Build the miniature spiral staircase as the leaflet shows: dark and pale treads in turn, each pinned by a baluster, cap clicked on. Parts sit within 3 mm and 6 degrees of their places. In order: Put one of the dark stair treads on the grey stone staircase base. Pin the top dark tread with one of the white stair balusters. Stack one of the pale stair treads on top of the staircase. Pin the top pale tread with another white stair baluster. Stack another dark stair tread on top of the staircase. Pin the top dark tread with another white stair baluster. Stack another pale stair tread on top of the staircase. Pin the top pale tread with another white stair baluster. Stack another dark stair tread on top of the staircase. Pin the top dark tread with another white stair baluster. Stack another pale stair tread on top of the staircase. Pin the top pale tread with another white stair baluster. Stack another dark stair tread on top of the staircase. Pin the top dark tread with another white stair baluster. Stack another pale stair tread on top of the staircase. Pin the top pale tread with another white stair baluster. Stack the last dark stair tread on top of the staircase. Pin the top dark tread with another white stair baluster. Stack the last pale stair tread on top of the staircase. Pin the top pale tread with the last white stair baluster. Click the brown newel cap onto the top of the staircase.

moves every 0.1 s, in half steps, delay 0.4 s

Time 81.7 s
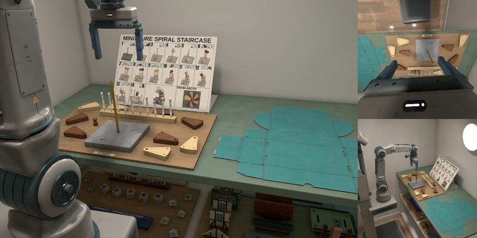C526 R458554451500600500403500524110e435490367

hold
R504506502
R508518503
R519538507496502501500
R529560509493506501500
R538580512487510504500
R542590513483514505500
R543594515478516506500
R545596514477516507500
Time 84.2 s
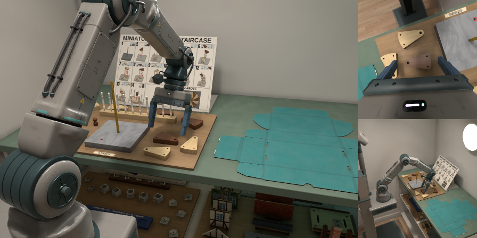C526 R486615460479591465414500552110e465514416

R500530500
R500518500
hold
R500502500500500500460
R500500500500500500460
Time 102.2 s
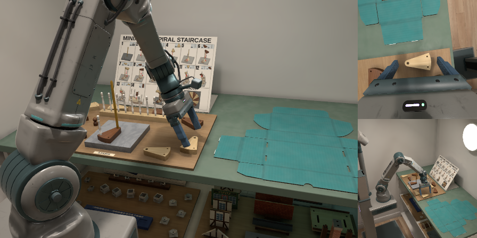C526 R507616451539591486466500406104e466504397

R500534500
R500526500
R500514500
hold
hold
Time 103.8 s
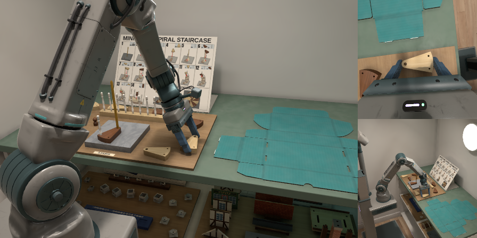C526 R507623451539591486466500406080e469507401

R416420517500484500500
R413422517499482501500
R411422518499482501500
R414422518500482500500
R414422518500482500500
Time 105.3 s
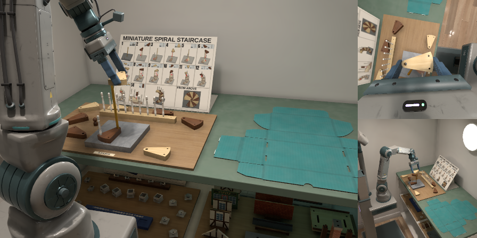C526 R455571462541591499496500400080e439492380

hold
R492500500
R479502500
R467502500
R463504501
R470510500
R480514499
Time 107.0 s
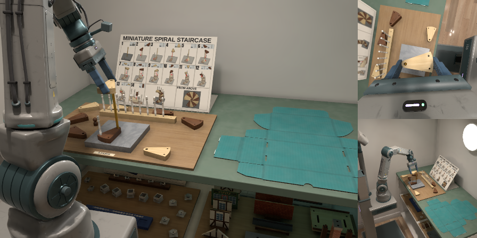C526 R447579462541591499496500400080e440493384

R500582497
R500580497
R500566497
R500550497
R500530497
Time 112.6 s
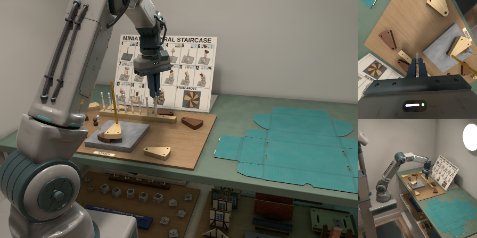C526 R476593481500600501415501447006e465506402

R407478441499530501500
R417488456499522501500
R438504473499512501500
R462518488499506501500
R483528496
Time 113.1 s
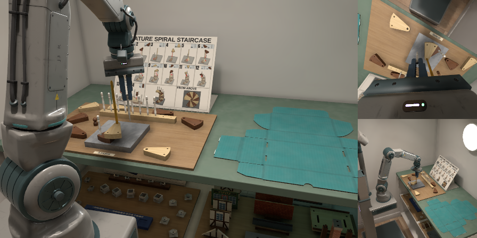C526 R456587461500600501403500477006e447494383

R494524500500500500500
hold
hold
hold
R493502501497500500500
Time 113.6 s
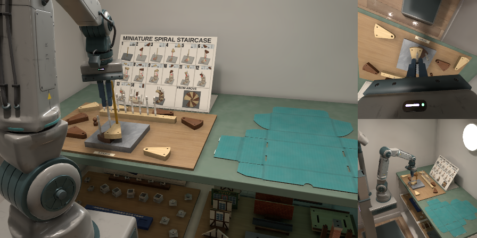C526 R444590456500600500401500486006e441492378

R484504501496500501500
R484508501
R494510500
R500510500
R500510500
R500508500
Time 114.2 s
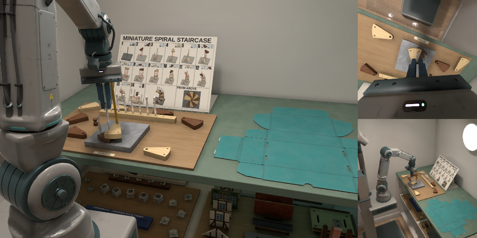C526 R443592456500600498401499485006e441492379

R500506500
hold
hold
hold
R500506500
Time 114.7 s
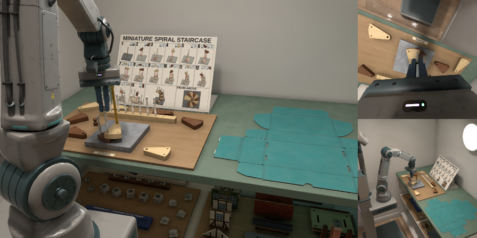C526 R442594456499600498401499485006e442493381

R500514500
R500516500
R500514500
R500510500
R500510500
R500508500
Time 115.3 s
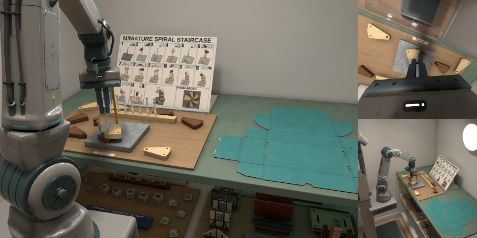C526 R442596456499600498401499485006e443493382

R500506500500500500490
R500502500500500500497
hold
R500500500500500500497
R500500500500500500506
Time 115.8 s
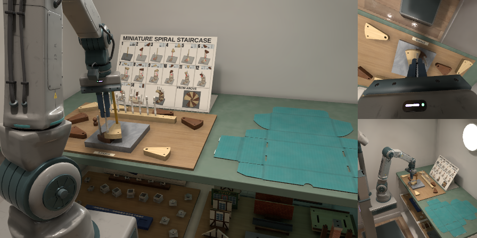C526 R442599456499600498401499485005e444493383

hold
hold
R501500499500500500517
hold
R500500500
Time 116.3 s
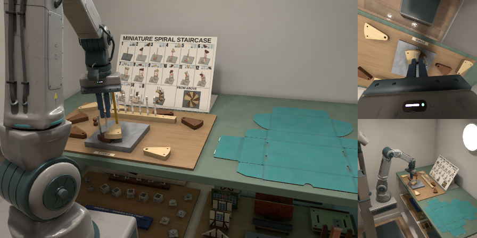C526 R442599456499600498401499485006e444493383

hold
R500494500
R500480500
R506468503
R514460506
R535464517497506500500
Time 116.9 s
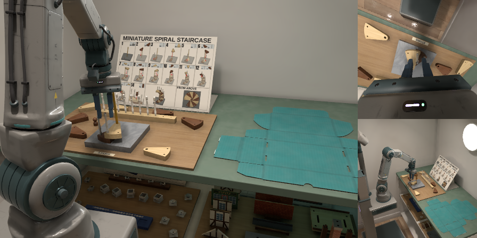C526 R442599456499600498401499485023e444493383

R561472531493512498500e535510527
R583488544489522499500
R594502547486532499500
R594514547483538499500
R591522547482538500500
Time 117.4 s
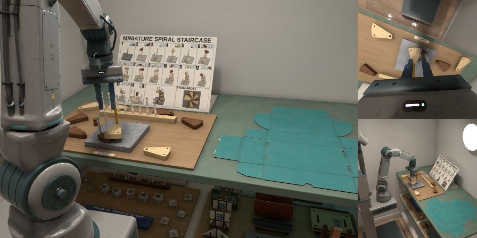C526 R445591457499600498401499487023e443493381

R591530547482538500521
R587534545481540503500
R583540544481540503540
R583546544483538505540
R580550544484538506540
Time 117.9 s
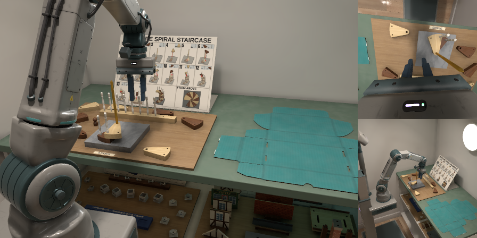C526 R468592469497599485401499514023e458501398

R577554544485538508525
R572556540487534506516
R566558537491526505500
R554550530494516503500
R537536520
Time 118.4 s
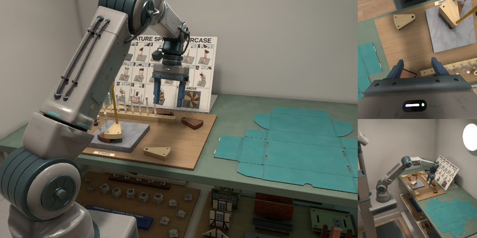C526 R490602480484595472412499548075e474520417

R519520512500502500500
hold
R503502500
hold
hold
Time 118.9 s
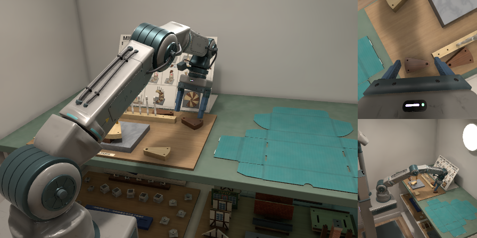C526 R506615489474591469424500565091e483543430

R503510500500498500500
R503522500
R501532501
R500534500
R500526500
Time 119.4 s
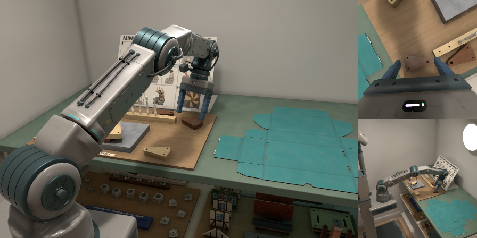C526 R507616489474592469424500565091e484545431

R500516500
R500506500
hold
hold
R500500500500500500460
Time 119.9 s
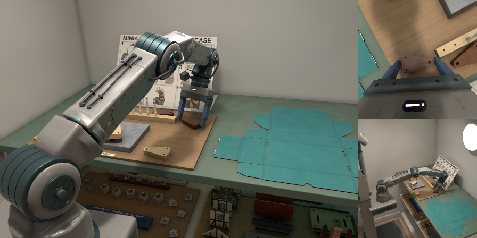C526 R507623489474591469423500564091e485548432

R500500500500500500460
R500500500500500500460
R500500500500500500490
R500498500500500500490
R500488500500500500490
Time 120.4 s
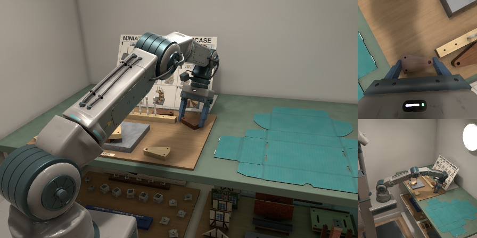C526 R507624489474591469423500564081e485548432

R496474498
R482456492500502500500
R465444483500504500500
R446434473500510500500e484422461
R432430467500514500500
R425428465499518501500
R422428465499520501500
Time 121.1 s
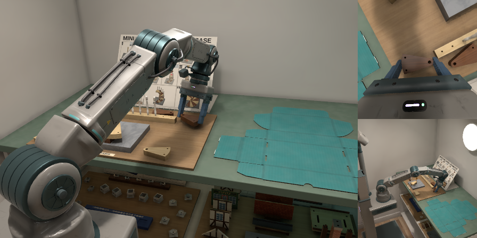C526 R506619489474591469424500565080e484545431

R422430465499520501500
R422430465501520501500
R422430465501520501500
R424430466500520500500
R424430466499518501500
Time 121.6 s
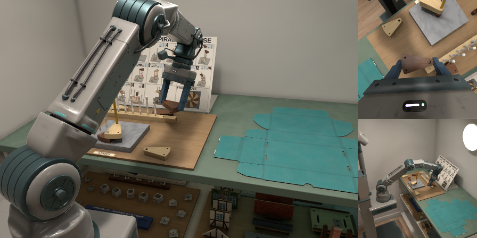C526 R488602481470591472432500574080e476523419

R424432466499518501500
R429436467499514501500
R438442470499510501500
R454458479
R472474487
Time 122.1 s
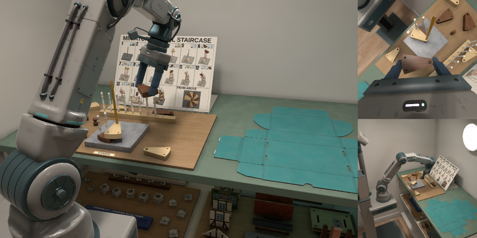C526 R468584472466592479446500584080e464506405

R489488494500500500500
hold
hold
hold
R490500495
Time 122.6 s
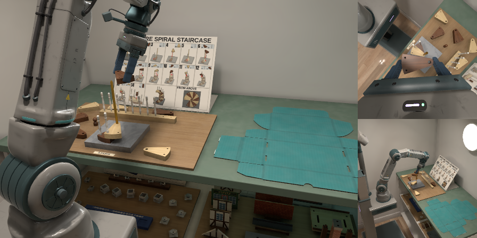C526 R454571466464591481453500588080e454499395

R481502491
R475506487
R478512488
R488514492
R494516497
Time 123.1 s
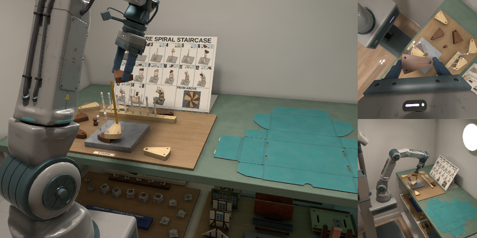C526 R454571466464591481453500588080e454498394

R500516500
R501518499
R501526501
R500540503
R499558501
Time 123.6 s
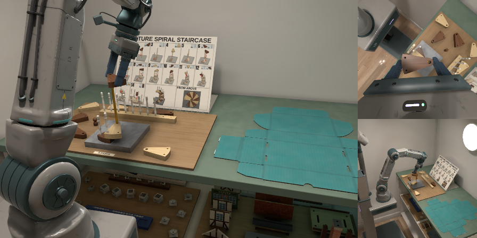C526 R449574463464591481453500588080e452497392

R499574501
R499580501
R499580501
R499580501e524520527
R499576501
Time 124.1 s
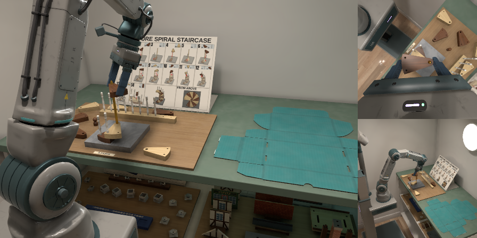C526 R449581463464591481453500588080e453498394

R500562500
R499546501
R499528501
R499516501
hold
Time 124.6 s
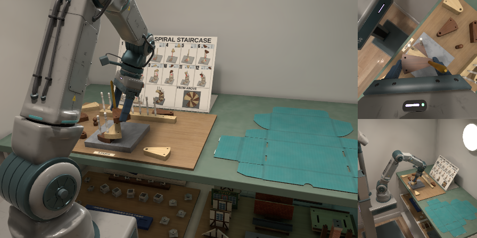C526 R449601463464591481453500588080e458503402

hold
hold
hold
hold
hold
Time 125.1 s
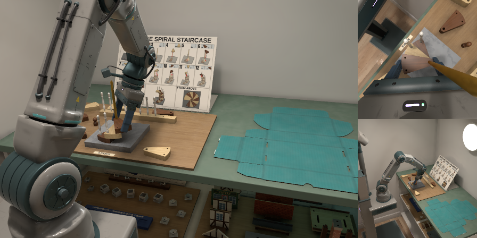C526 R449611463464591481453500588080e460505405

R499500501500500500513
hold
hold
hold
R503494500
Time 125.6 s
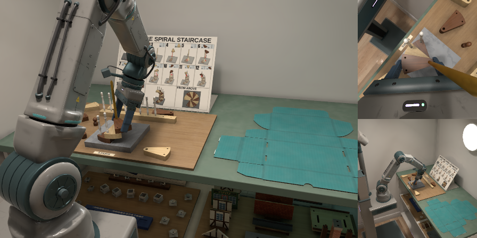C526 R449611463464591481453500588080e460505405

R507484502
R514470509500502500500
R522458518501504499500
R528452534503514494500
R536456551506528486500
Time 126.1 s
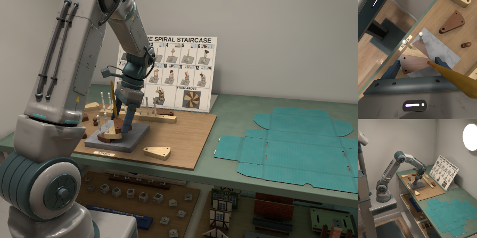C526 R449610463464591481453500588093e460505405

R539464564507540481496
R543470572507546475500
R547478576506548473465
R547484576504550472500
R547494576501550472466
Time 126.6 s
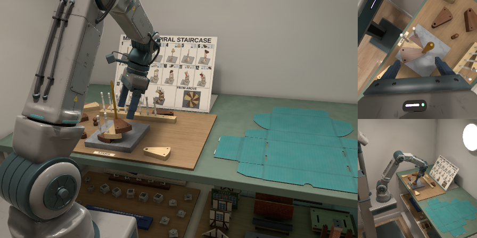C526 R455600470467593487463500593093e459504403

R549500575500550470500
R545512567498542474496
R538522557498528483500
R524532538498516491500
R512538519
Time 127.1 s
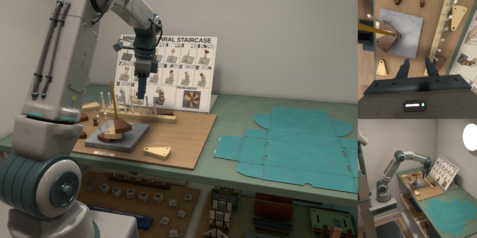C526 R467595489487599500505501600027e455507409

R503536503
R500530497
R500520500e508502500
R500510500
hold
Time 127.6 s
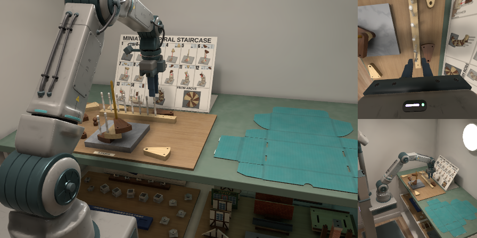C526 R475601501500600499529501596023e454515421

hold
hold
R500500497
R500500494
hold
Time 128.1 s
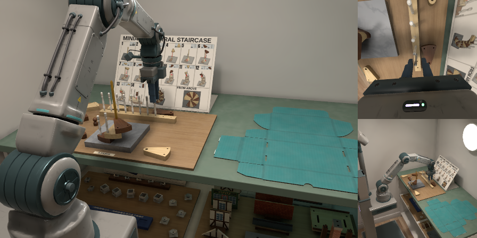C526 R476605501500600500528500596023e455516422

hold
hold
R500500500500500500483
hold
hold
hold
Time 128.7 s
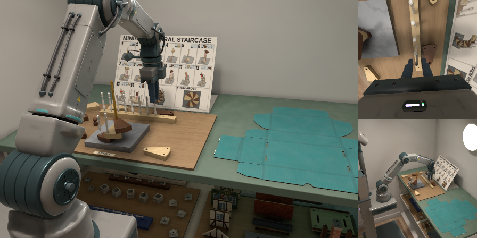C526 R476605501500600500528500596023e455515422

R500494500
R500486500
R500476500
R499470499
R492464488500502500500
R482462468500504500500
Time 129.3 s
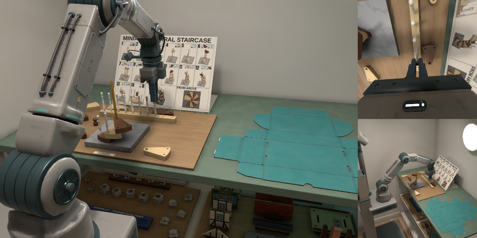C526 R476605500500600500528500596006e455515422

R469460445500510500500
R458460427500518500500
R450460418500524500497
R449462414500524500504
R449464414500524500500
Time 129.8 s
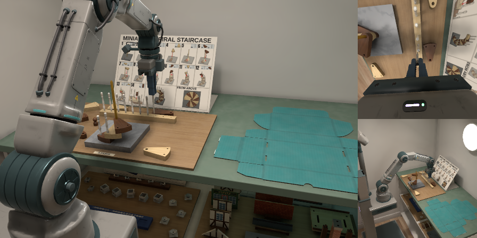C526 R474597498500600500530500596007e453511417

R451464413499526501500
R452466417499524501500
R456472424497518500500
R463486439497512500500
R477504459
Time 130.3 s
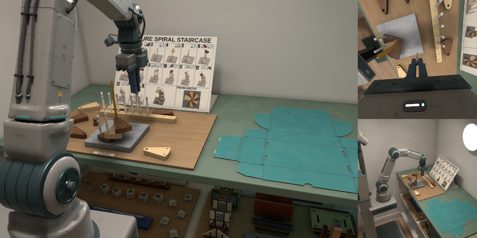C526 R461588477500600501547499588006e444498397

R488518478500502500500
R496526493
R499522499
hold
hold
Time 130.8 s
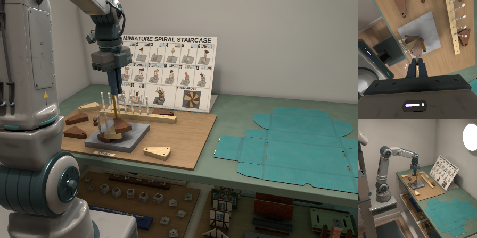C526 R451583460500600500559500581006e438492380

hold
R500500492
R498502483500500503500
R500504479
R500506482
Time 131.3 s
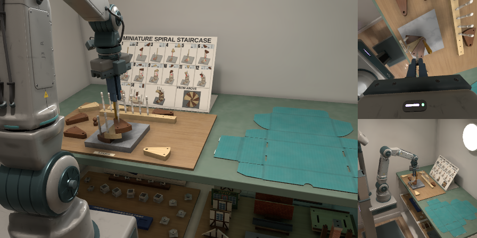C526 R450587459500600500559500581006e438492380

R501508489
R499508496
R500510500
R500510500
R500506500
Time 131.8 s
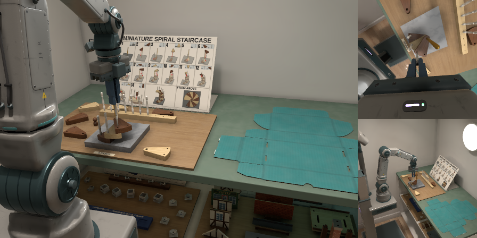C526 R450588455499600500559500581006e437491378

R500504500
hold
hold
hold
R500506500
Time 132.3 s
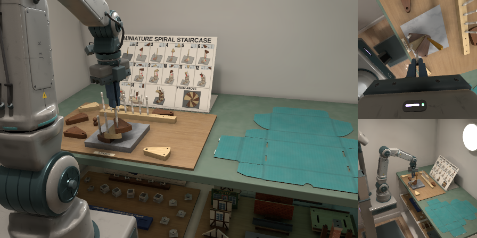C526 R450590455499600500559500581006e437492378

R500512500
R500516500
R500514500
R500512500
R500510500
R500508500
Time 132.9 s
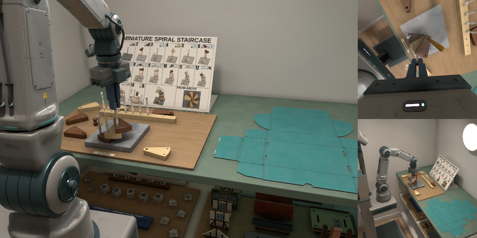C526 R450592455499600500559500581006e437492379

R500506500
hold
hold
hold
R500500500500500500517
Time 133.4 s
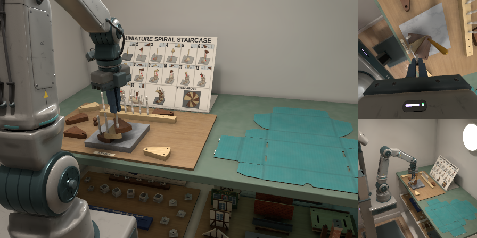C526 R450595455499600500559500581006e438492380

hold
hold
hold
R500492500
R500480500
R494468500
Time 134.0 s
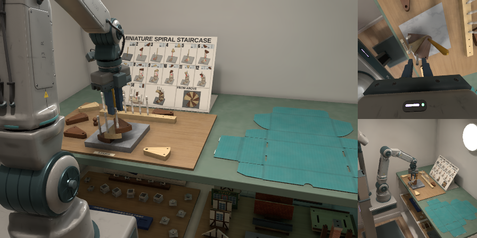C526 R450595455499600500559500581023e438492381

R484460503501500501500
R460464512503498503500
R428478522505496506500
R402498529507492510500
R391514534509488516500
R391528534512486519512
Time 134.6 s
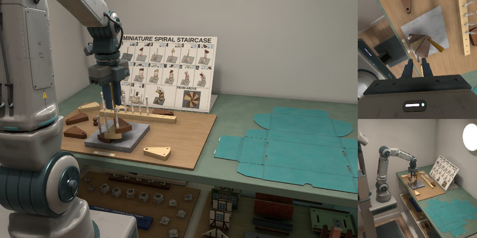C526 R449590455499600500559500580023e437491378

R392538533513488520500
R395546530512488519540
R398554530510486520531
R401560528510486520533
R404566528512488522500
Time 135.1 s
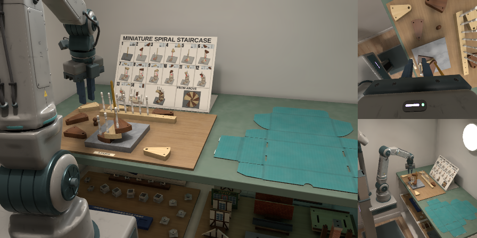C526 R425589463488599507553500585025e435492381

R410566525509490519508e505528568
R421568523508492515500
R440558520505494509500
R458542511503496506500
R478522506
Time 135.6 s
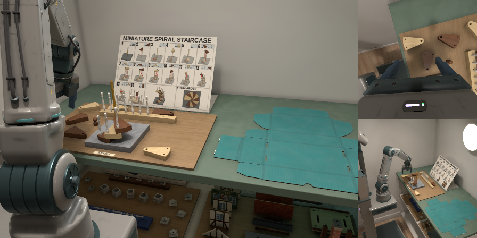C526 R399603471470594514543500590097e433496394

hold
R500502500
hold
hold
R501512499500498500500
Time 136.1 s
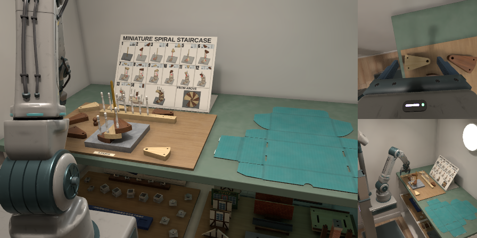C526 R385615475463592515538500592104e433502407

R503524497
R501534499500498500500
R501534499
R499528499
R500516500
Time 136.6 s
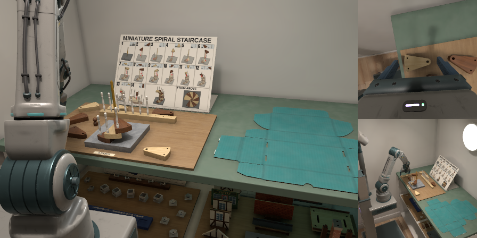C526 R385617475462591515538500593104e433503408

hold
R500502500500500500460
R500500500500500500460
R500500500500500500460
R500498500500500500490
